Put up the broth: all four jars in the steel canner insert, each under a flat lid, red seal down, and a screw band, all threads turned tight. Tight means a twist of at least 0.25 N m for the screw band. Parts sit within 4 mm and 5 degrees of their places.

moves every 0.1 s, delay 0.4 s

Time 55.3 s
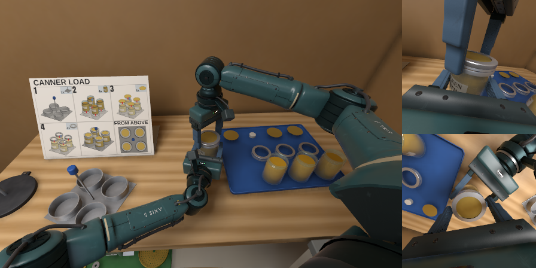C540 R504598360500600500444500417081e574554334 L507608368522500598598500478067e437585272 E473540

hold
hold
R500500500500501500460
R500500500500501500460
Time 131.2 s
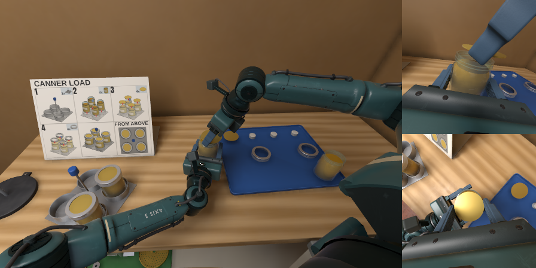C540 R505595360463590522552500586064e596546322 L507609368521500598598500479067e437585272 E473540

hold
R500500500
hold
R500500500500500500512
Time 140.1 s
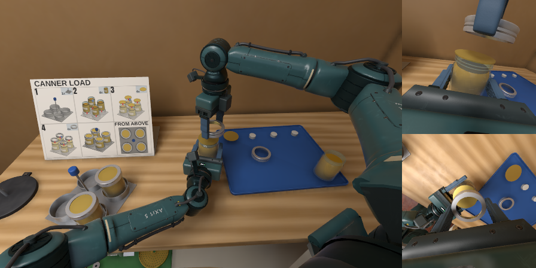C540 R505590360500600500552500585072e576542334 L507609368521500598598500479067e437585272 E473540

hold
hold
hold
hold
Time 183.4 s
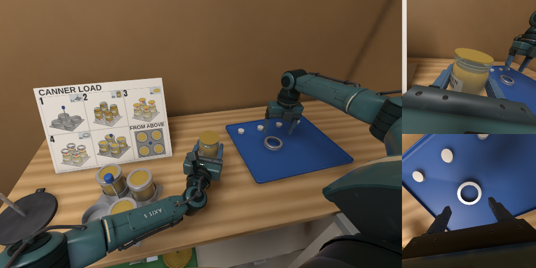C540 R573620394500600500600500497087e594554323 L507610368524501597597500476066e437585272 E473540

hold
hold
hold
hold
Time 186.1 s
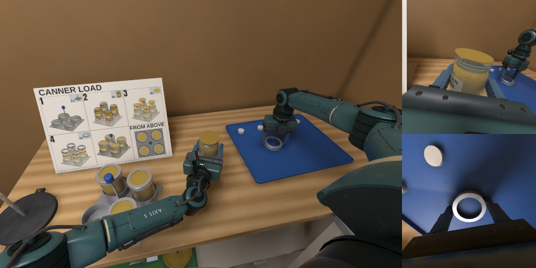C540 R572634396499600500600501496072e590560325 L507609368524501597597500476066e437585272 E473540

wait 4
R500482501500499499500e504488501
R497464502500496499500e507483500
R487456495500492499500e511482497
R473460487499487500500
R464466482499483500500
R459471479499481501500
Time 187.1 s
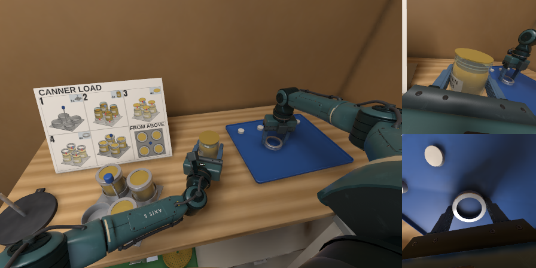C540 R572629396500600500600500497072e591555324 L508609368524501597597500476066e437585272 E473540

R456475478499480501500
R455476478499479501500
R455476478499478500500
R455476477499478500500
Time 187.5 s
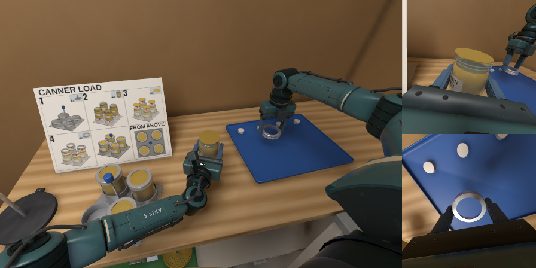C540 R561613390501600500598499518072e595551323 L507609368524501597597500476066e437585272 E473540

R455476477499478501500
R455476477499479501500
R455476477500480501500e482494512
R455477477500481500500e479492513
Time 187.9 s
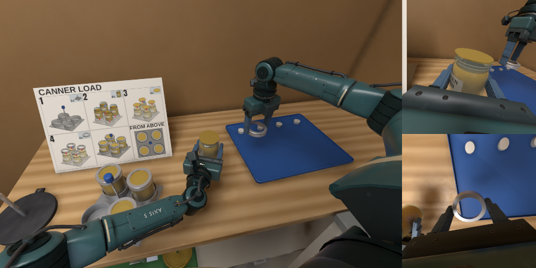C540 R542602381501600500588499547072e592549325 L507609368524501597597500476066e437585272 E473540

R455480477499483500500
R457485478499485500500
R466497482499490501500
R477508487500494501500
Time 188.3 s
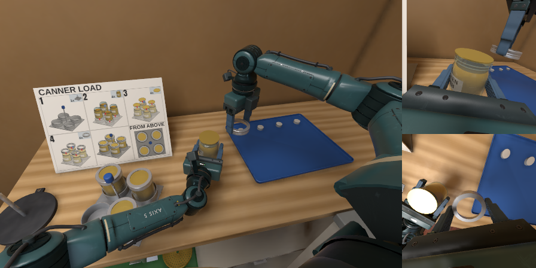C540 R524592370501600500570499572072e585547330 L507609368524501597597500476066e437585272 E473540

R489509494
hold
hold
hold
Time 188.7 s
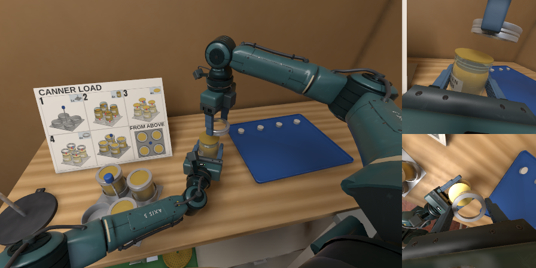C540 R508588362501600500555500584072e576548334 L508609368524501597597500476066e437585272 E473540

hold
hold
hold
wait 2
R497503502
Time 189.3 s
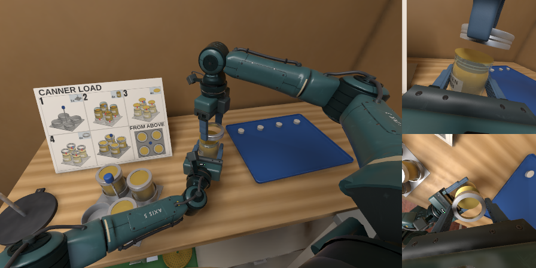C540 R506590361500600500554500584072e576548334 L507609368524501597597500476066e437585272 E473540

R494507504
R494508504
R496507503
R498508501
R499509500
R500506499
hold
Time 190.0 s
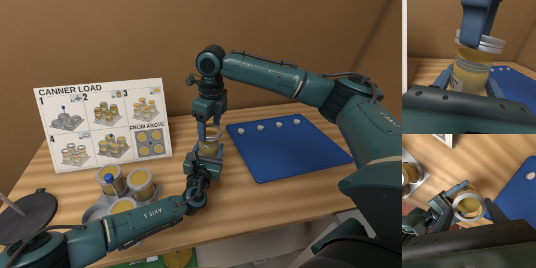C540 R504592362500600500554500584072e574549335 L508609368524501597597500476066e437585272 E473540

R500500499
R499501499
R499501499
R499502499
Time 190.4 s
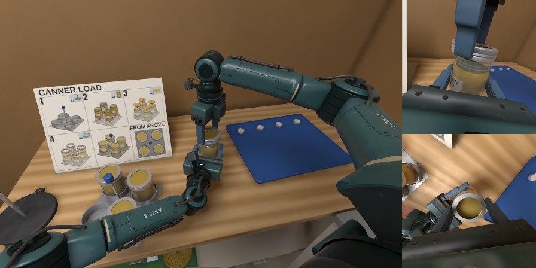C540 R504595362500600500554500584072e573550334 L507610368524501597597500476066e437585272 E473540

R499505499
R500507499
R500507499
hold
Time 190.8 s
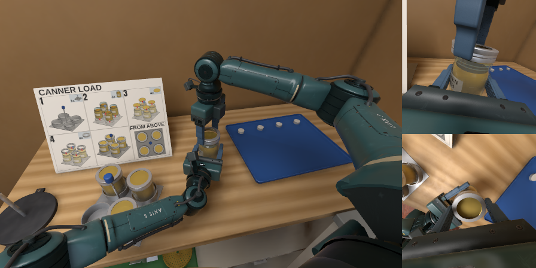C540 R504596362500600500554500584072e573550335 L507610368524501597597500476066e437585272 E473540

hold
hold
hold
hold
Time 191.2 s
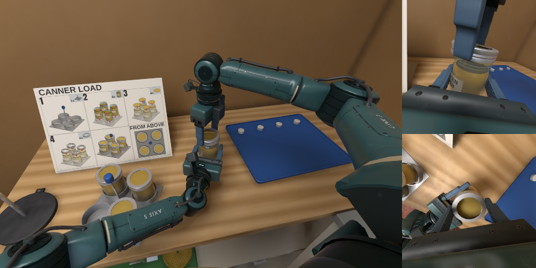C540 R503596362500600500554500584072e573551334 L507610368524501597597500476066e437585271 E473540

hold
hold
R500489501
R499475502
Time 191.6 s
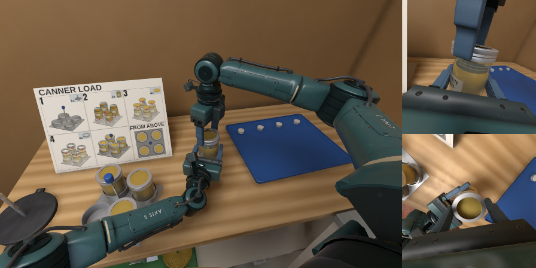C540 R503596362500600500554501584072e573551334 L507610368524500597597499476066e437585271 E473540

R499480500
R499498498
R500505498
hold
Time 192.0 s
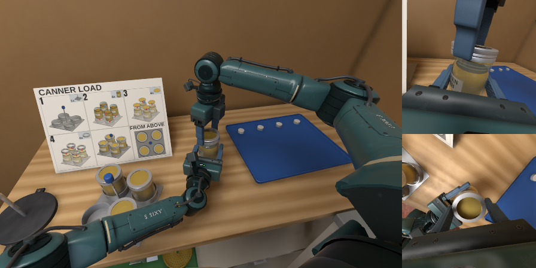C540 R503593362500600500554500584072e573549335 L508609368524500597597500476066e437585272 E473540

hold
hold
hold
hold
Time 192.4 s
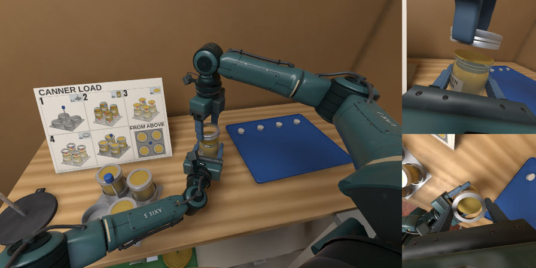C540 R503591362500600500554500584072e573549335 L508609368524501597597500476066e437585272 E473540

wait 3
R502504499
R503508497
R503509497500499500500
R502508498
R501508499
R500509500
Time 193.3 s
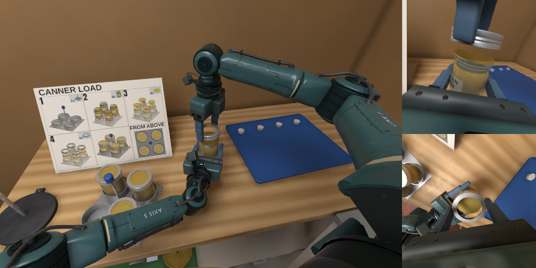C540 R504592362500600500554500584072e574550335 L508609368524501597597500476066e437585272 E473540

R500507500
hold
R500504499
R499504499
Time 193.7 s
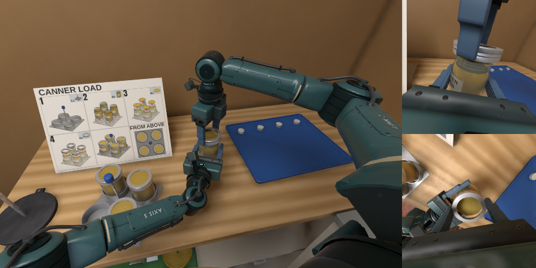C540 R504595361500600500553500585072e574551334 L507610368524501597597500476066e437585272 E473540

R498504499
R498505500
R498508499
R499511499e500500500
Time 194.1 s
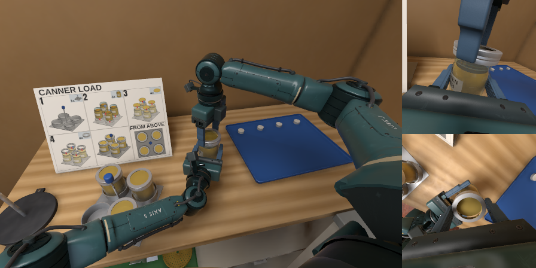C540 R504596361500600501553500585072e574551334 L507610368524501597597499476066e437585272 E473540

hold
R499505499
hold
hold
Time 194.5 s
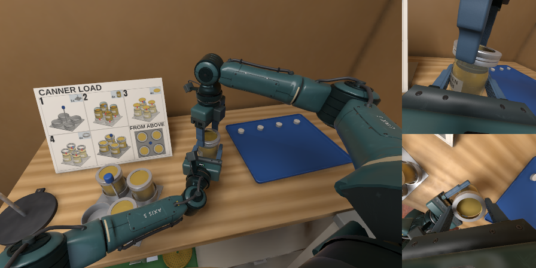C540 R503597361501600501553499585072e574551334 L507610368524502597597500476067e437585272 E473540

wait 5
R500504499500523500500
R500504500500546500500
R500504500500555500500
R500504500500556500500
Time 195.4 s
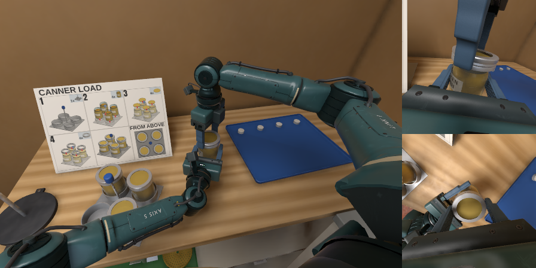C540 R504598361501600500553499585072e574551334 L507610368524501597597500476066e437585272 E473540

R500504499501556500500
R500504499501556499500e500501500
R499504499500557499500
R499504499500557500500
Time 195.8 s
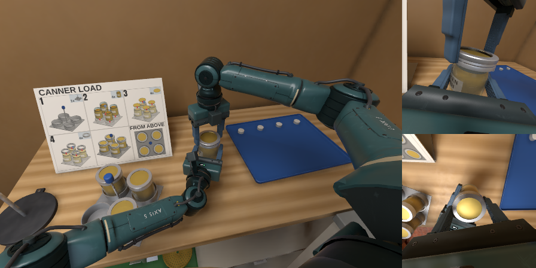C540 R504599361500600500596500528072e574552334 L507610368524501597597500476066e437585272 E473540

R500504499501556500500
R500503498501556500500
R500503499500556500500
R499504499500557499500e499502500
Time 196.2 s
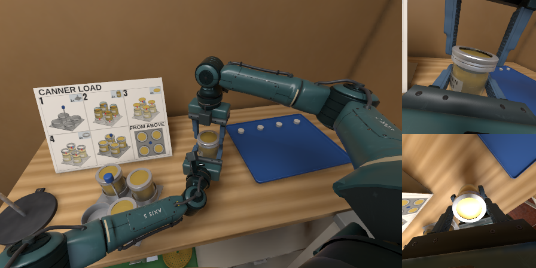C540 R504598361501600500586500449072e574553334 L507610368524501597597499476066e437585272 E473540

R499504499500557499500e499501500
R499504498501556499500e501503499
R499504498501556500500e500505499
R499504499500557500500e498504500
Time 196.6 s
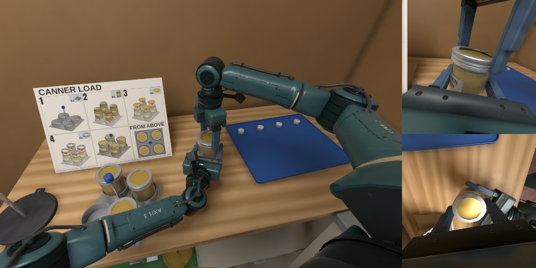C540 R504598361500600500522500402072e574554334 L507610368524501597597499476066e436585272 E473540

R499503499500557500500
R499503499501556499500
R498503499501556499500
R498504500500557499500
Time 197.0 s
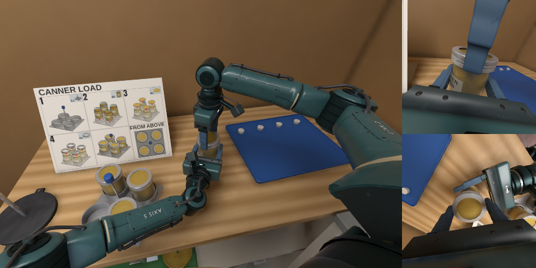C540 R504599361500600500443500418072e574555333 L507610368524501597597499476066e437585272 E473540

R499504500500557500500
R499504500501556500500e501503499
R499503500501556499500
R499503500500557499500
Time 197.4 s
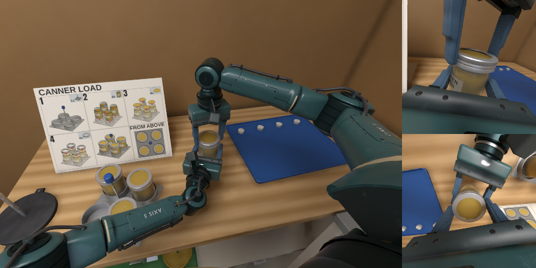C540 R504599360501600500401501485072e573557333 L507610368524501597597499476066e437585272 E473540

R499503500500557499500
R499503500501556499500
R499503500501556499500e499505499
R499504500500553500500
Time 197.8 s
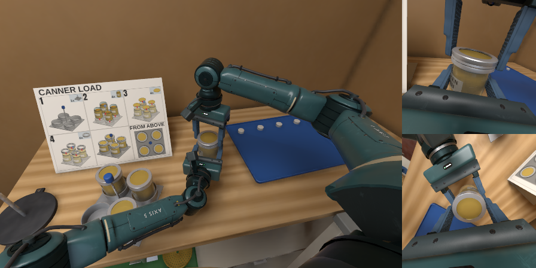C540 R504599361500600500421500562072e573558333 L507610368524501597597499476066e437585272 E473540

R499503500500534500500
R500503499500513500500
hold
hold
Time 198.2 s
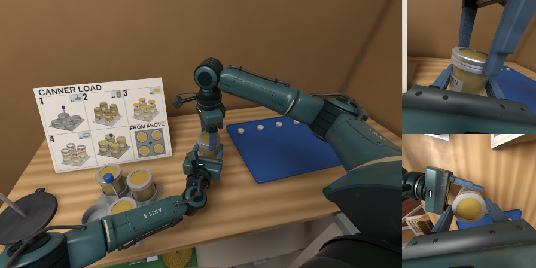C540 R503599361500600501490500599072e572560333 L507610368524501597597499476066e437585272 E473540

R499503500499501500510
hold
hold
R500500499
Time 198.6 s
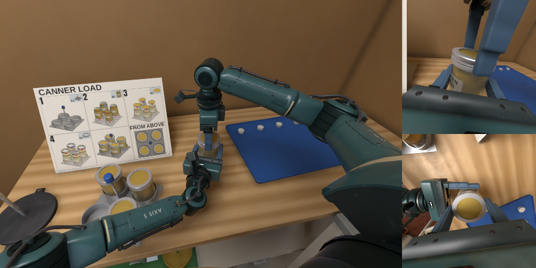C540 R504599361500600501501499600072e572561333 L507610368524501597597499476066e437585272 E473540

hold
hold
hold
hold
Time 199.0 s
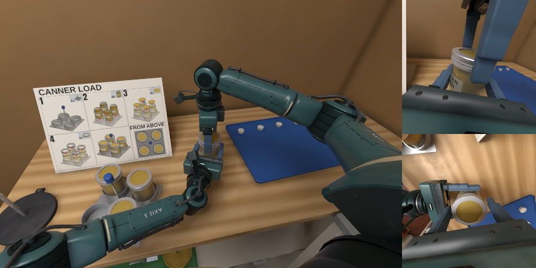C540 R503600361500600500502500600082e572561333 L508609368524500597597500476066e437585272 E473540

R501499500500478500500
R501499500500456500500
R501499500499447501500e503493501
R501499500499447501500
R501499500500447501500
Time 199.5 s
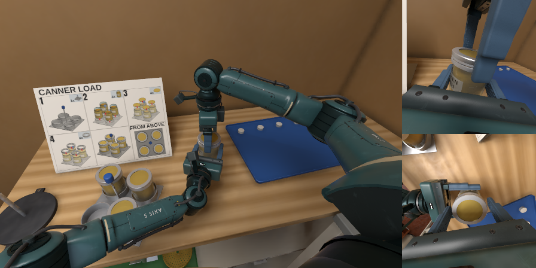C540 R503600361500600500490500599082e572561333 L508609368524501597597500476066e437585272 E473540

R500499499500447500500
R500499500499447500500
R501499500499447500500
R501499500499447501500e503494500
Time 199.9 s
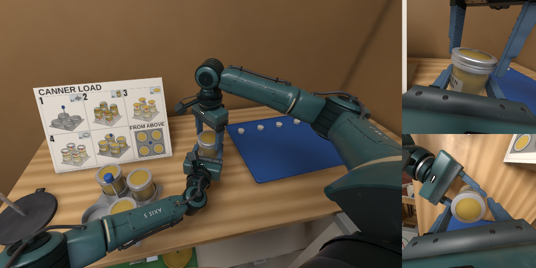C540 R504599361500600500423500564082e573558333 L507609368524501597597500476066e437585272 E473540

R501499499500447501500
R501499500500447500500
R501500500499447500500
R501499500499446500500
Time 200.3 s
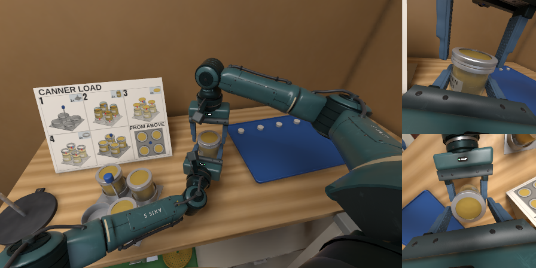C540 R504599361500600500400500491082e574557333 L507609368524501597597500476066e437585272 E473540

R501499500499446501500
R501499499500447501500e501494501
R501499500500451501500
R500499500500469500500
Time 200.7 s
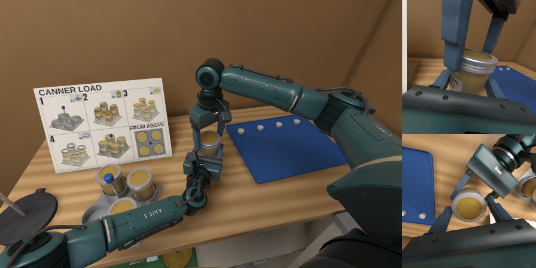C540 R505599361501600500436500423082e574556333 L508610368524501597597500476066e437585272 E473540

R500500500500488500500
hold
hold
R500499499500500500460
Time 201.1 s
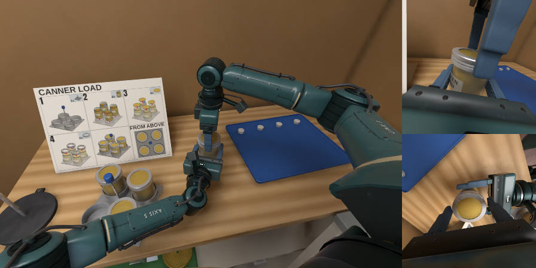C540 R505599361500600500495500400082e575554333 L508609368524501597597500476066e437585272 E473540

R500499499500500500460
R500500500500500500460
R500500500500500500490
R500500500500500500490
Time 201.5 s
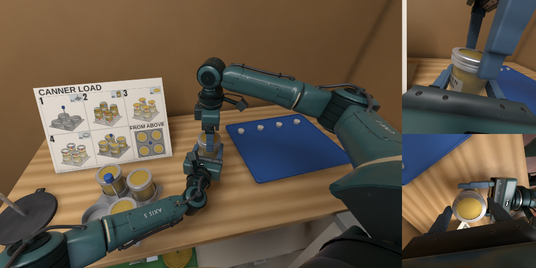C540 R505599361500600500498500400075e575554333 L507609368524501597597500476066e437585272 E473540

R500500500500500500490
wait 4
R500500499500522499500
R500500499500543499500
R500500500501552499500
R500500500501552500500
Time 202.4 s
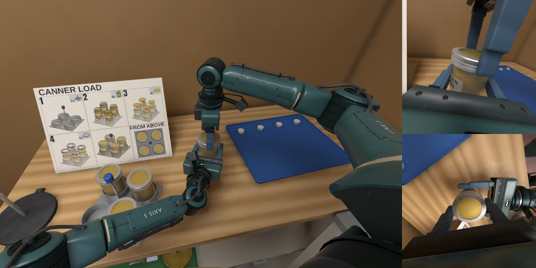C540 R505599361500600500498500400072e575554333 L507609368524501597597500476066e437585272 E473540

R500500500501552499500e500500500
R501500500501552499500
R501500501501552499500
R501500501501553499500
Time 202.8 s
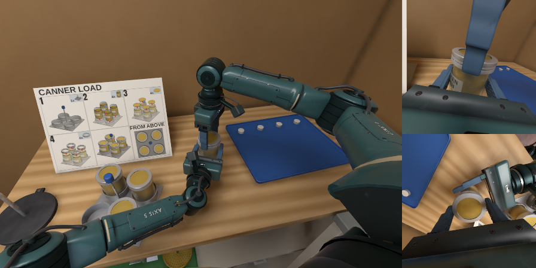C540 R505599361500600500442500418072e574556333 L508609368524501597597499476066e437585272 E473540

R501500501501553499500
R501500500501552499500
R501500501500552498500e500500500
R502500501500549498500
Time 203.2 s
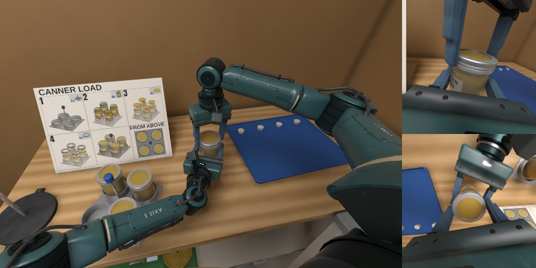C540 R505599360500600500402500481072e574557333 L508609368524501597597499476066e437585272 E473540

R502500501500531499500
R502500500500513499500
hold
hold
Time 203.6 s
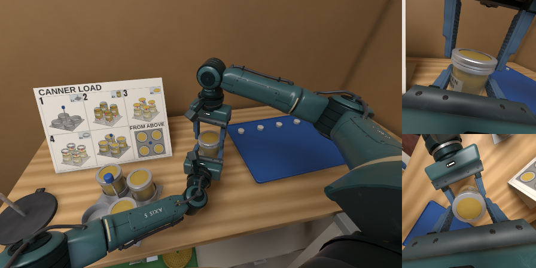C540 R504599361499600500416500554072e574558333 L508609368524501597597499476066e437585272 E473540

L497499500501497501528
hold
R501500501500502499500
hold
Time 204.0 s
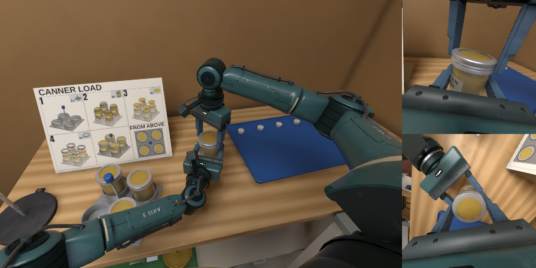C540 R504599360499600500426499567072e574558333 L508609368527501596596499473066e436585272 E473540

hold
hold
hold
hold
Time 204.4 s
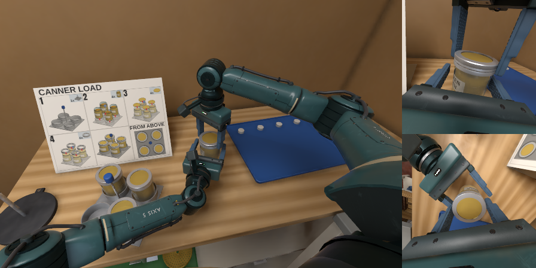C540 R505599361500600500428500569072e574558333 L508609368525501597597500475093e436585272 E473540

Re501495501
Re503486502
R500498500e504482502
Re504479502
R499498499e503478502
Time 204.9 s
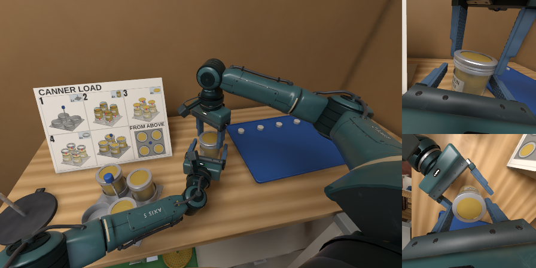C540 R505599361500600500427500569072e574557333 L508609368524501597597500476094e436585272 E473540

Re501479502
Re502479501
hold
Re501491500
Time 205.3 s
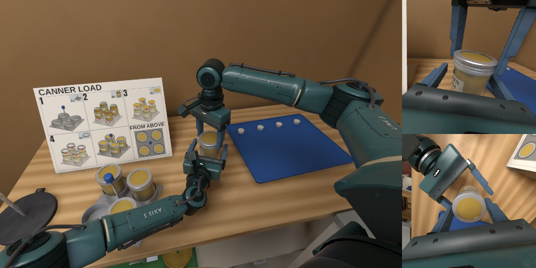C540 R505599361500600500427500569072e575549334 L508609368524501597597500476094e436585272 E473540

hold
hold
hold
L500500500
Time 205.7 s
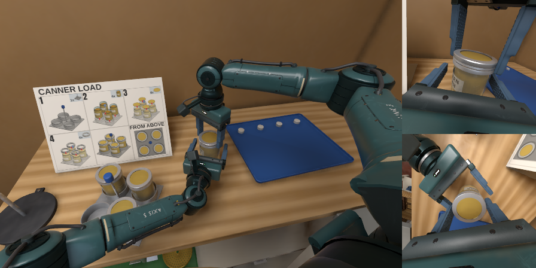C540 R505599360501600500428501569072e576543334 L507609368524501597597500476094e436585272 E473540

R500491500
R500474500501500501500
R499458501
R499447500
R499443500
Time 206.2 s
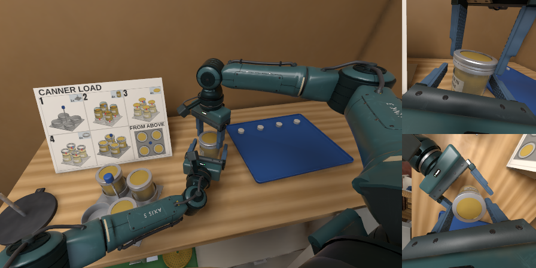C540 R505599360501600500427501569072e575542334 L507609368524501597597500476094e436585272 E473540

R499442500e492476501
R494446497e489476501
R484450491e481477503
R471459484500499500500e474474503
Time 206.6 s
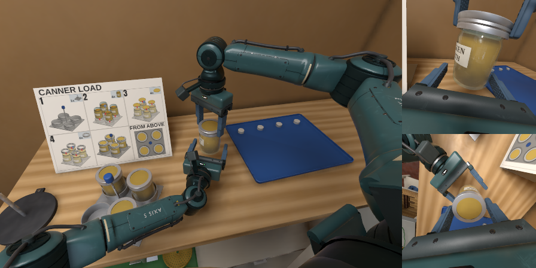C540 R505581361500600501427499569072e575536334 L507609368524501597597500476094e436585272 E473540

R460471478e470474502
R455484474e464482503
R452492473e462490503
R451496473e460491501
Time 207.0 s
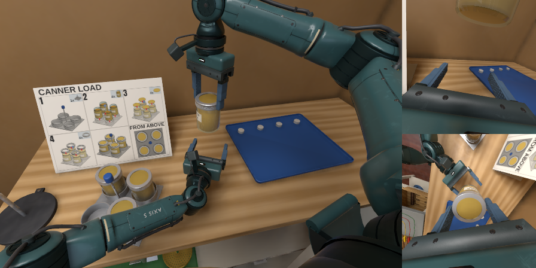C540 R500559358500600501427500569072e567525335 L507609368524501597597500476094e436585272 E473540

R451498472e459492499
R452499472500500501500e457494497
R452499472e456494494
R452499472e454495491
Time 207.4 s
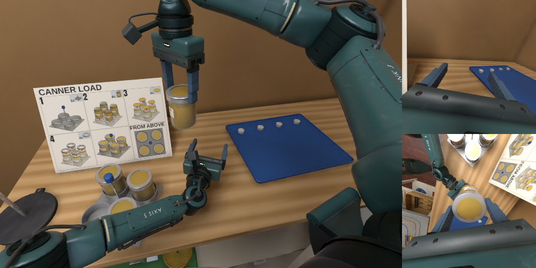C540 R482553347500600501427500568072e551519336 L508609368524501597597500476094e436585272 E473540

R451499472500499500500e453494487
R452499472
R452500472
R453506473
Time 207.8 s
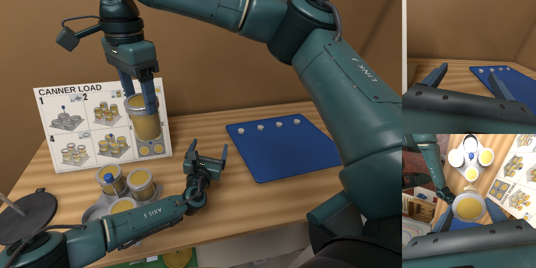C540 R461553335500600501427500568072e532517334 L508609368524501597597500476094e436585272 E473540

R456515474
R462527478
R472539484e476518489
R482548490e486522496
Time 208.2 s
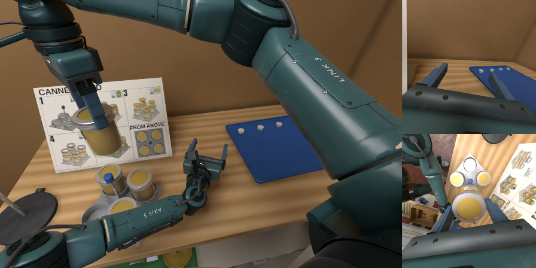C540 R441554323500600500427500568072e512516326 L508609368524501597597500476094e436585272 E473540

R492553495e495527503
R498555498
R501554500
R501549500
